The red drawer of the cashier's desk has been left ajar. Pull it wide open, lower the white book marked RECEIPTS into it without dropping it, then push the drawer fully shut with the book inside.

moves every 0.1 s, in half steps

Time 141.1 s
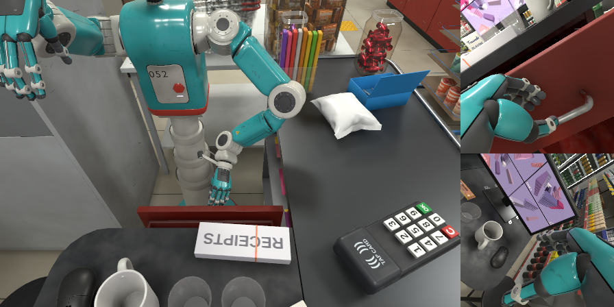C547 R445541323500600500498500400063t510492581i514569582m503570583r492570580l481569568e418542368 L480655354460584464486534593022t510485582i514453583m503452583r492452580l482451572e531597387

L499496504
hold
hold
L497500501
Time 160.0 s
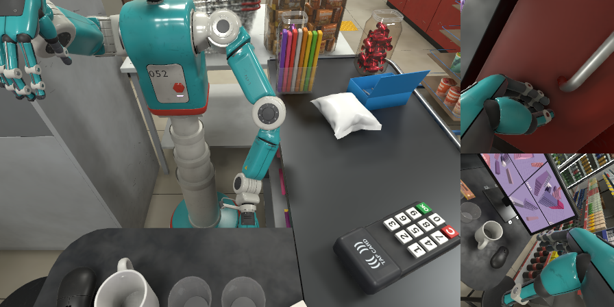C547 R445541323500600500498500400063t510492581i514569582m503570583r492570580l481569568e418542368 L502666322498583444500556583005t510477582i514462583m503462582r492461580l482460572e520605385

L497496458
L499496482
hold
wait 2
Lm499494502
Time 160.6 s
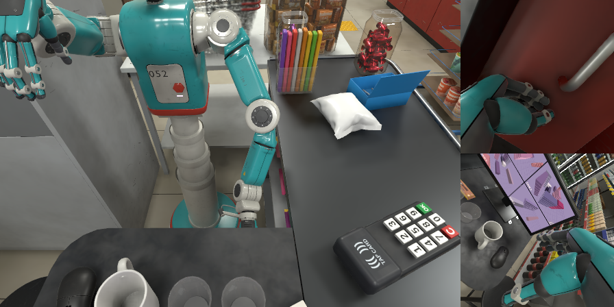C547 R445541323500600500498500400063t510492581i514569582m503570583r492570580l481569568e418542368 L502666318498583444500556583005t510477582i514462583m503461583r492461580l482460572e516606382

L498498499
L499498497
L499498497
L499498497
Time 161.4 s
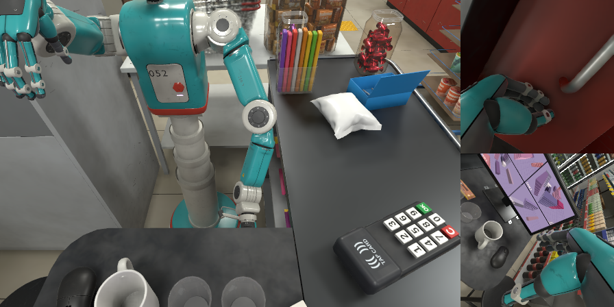C547 R445541323500600500498500400063t510492581i514569582m503570583r492570580l481569568e418542368 L502665316498583444500556583004t510477582i514462583m503463583r492461580l482460572e514606382

hold
Lm499492502
hold
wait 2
L499498504m500491502
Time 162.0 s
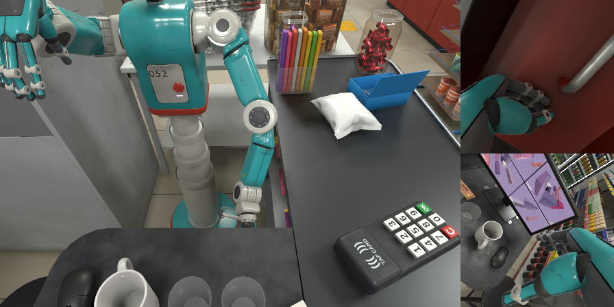C547 R445541323500600500498500400063t510492581i514569582m503570583r492570580l481569568e418542368 L502666316498583444500556583004t510477582i514462583m502463583r492461580l482460572e515606382

L499498519
L500496537t500505500i500494500m500486502r500495500l500495500
L500488558t500517500i500482500m500479498r500483500l500486500
L501476574t500520500i500480500m500485498r500483501l500483500
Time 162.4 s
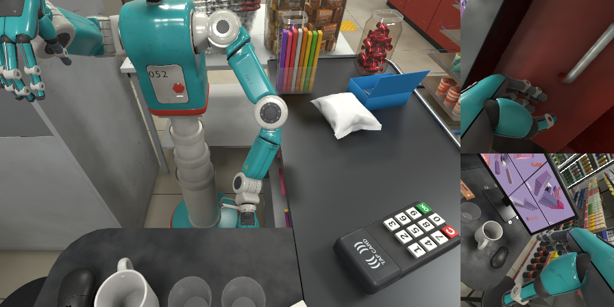C547 R445541323500600500498500400063t510492581i514569582m503570583r492570580l481569568e418542368 L502664325498583444500556583028t510486583i514451583m502444584r492451581l481451573e521605385

L502470576m500492498l500485499
L500470569r500493500
L499476551r500496499
L499484534
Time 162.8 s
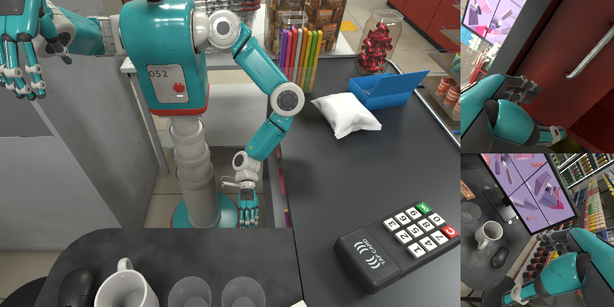C547 R445541323500600500498500400063t510492581i514569582m503570583r492570580l481569568e418542368 L502659338498583444500556583046t510497582i514441583m502440582r492441580l481440572e531600392

L500492517
hold
hold
hold
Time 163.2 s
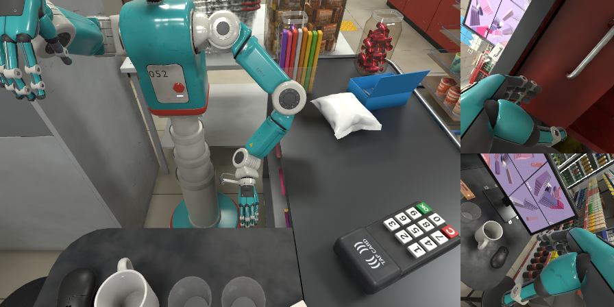C547 R445541323500600500498500400063t510492581i514569582m503570583r492570580l481569568e418542368 L503658339498583444500556583047t510498582i514441583m502440582r492440580l482440572e532600393

hold
hold
hold
hold
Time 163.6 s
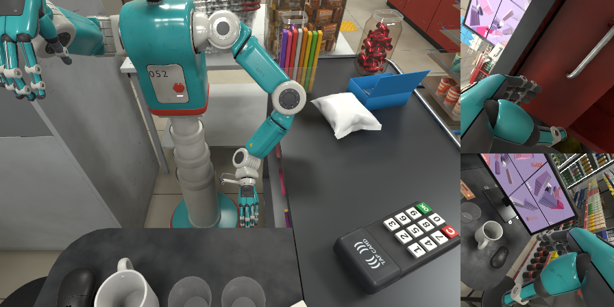C547 R445541323500600500498500400063t510492581i514569582m503570583r492570580l481569568e418542368 L503658339498583444500556583047t510498582i514441583m502440582r492440580l482440572e532600393

done
